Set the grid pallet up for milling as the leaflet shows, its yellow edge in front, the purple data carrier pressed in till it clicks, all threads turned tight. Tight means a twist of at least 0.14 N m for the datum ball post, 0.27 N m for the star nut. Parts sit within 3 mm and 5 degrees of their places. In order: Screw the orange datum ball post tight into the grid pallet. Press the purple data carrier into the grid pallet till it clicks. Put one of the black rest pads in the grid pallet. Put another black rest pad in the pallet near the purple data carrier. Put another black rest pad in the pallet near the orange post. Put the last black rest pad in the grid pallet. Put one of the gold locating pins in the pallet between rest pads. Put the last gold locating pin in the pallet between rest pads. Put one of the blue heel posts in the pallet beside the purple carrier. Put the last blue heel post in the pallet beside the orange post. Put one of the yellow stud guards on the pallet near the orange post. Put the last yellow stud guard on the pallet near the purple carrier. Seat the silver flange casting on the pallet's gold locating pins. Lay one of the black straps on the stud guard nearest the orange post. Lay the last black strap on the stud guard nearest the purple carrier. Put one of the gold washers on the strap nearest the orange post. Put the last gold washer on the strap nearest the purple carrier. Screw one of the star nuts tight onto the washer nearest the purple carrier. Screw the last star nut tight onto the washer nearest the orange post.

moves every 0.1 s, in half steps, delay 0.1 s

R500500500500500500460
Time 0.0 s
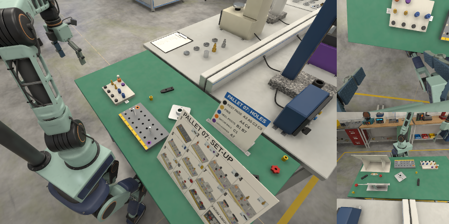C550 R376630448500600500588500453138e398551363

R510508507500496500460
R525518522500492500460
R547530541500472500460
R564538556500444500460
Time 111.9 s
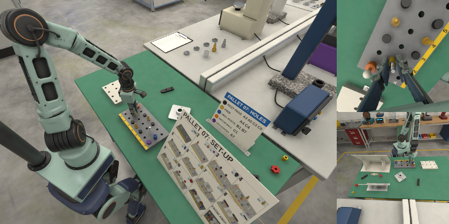C550 R451688406500600500487500401019e403553370

hold
hold
hold
hold
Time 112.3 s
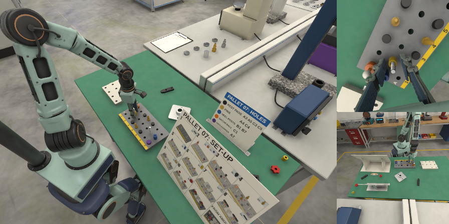C550 R451688406500600500487500401036e404554370

R500488500
R500466500
R500440500
R500416500
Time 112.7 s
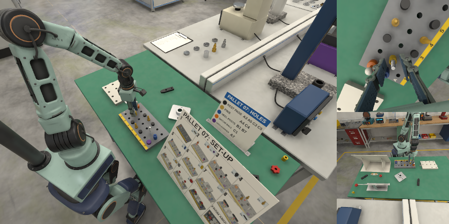C550 R451681406500600500487500401036e404551362

R515414496
R542426488
R568448483498498501500
R587468477498496501500
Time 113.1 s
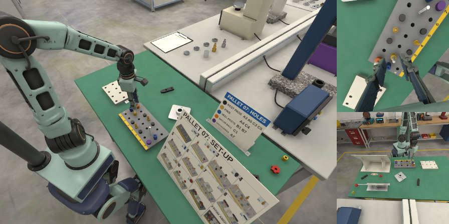C550 R459665404500600500488500401036e408548350

R599486474498494501500
R601496475500490500500
R601502475499488498500
R602506471499488498500
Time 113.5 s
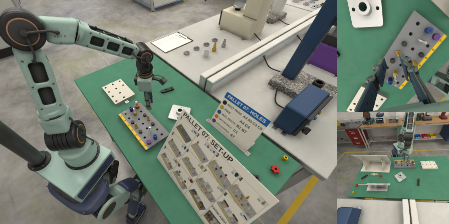C550 R480663399499600500494500400036e411552365

R600508473499486498500
R597508474499486498500
R600510473501488498500e566536548
R600512473501488498500
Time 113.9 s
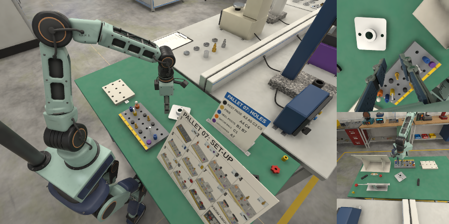C550 R502665393499600500504500400036e424559378

R599512474499486498500
R598510472499486498500
R600512473501488498500
R600512471501488498500
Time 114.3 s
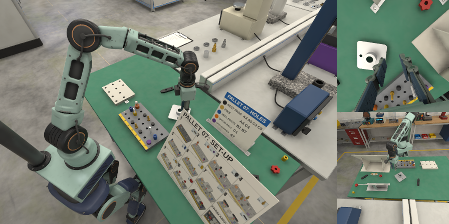C550 R524668388499600500514500401036e442569382

R598512472501488498500
R600512473499488498500
R599514474499490498500
R598512472501492498500
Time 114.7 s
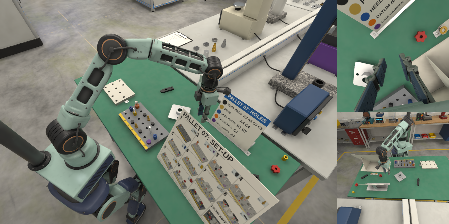C550 R545671382499600499523500403036e460581380

R590510472501494498500e574566475
R573508479501496498500
R547506489
R520502496
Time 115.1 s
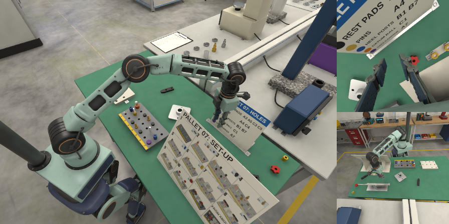C550 R561673378499600500526500404036e474594375

hold
hold
hold
R499496498
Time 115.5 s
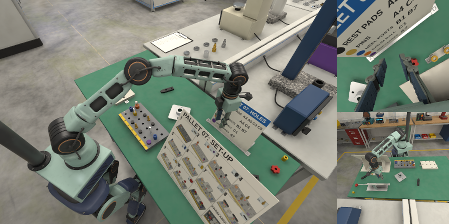C550 R562673378500600500526500403036e474594375

R499486498e498486501
R500470500e500470500
R500458500e500460500
R500448500e499456498
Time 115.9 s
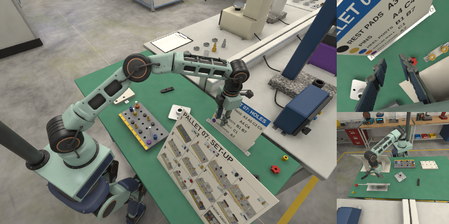C550 R562667377500600500526500403036e474588375

R500452500e500458500
R500456500e500458500
R500462500e500460500
R500462500e500460500
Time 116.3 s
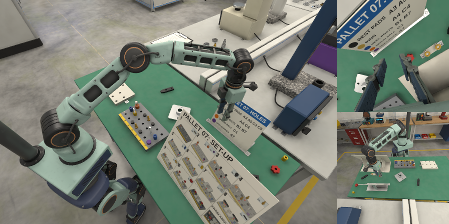C550 R562657377500600500526500403036e474579374

R500460500e500460500
R500460500e500460500
R500460500e500460500
R500464500e500462500
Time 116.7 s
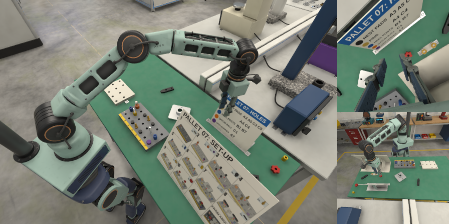C550 R562648377500600500526500403036e474570374

R500472500e501464502
R500486500e501478502
hold
hold
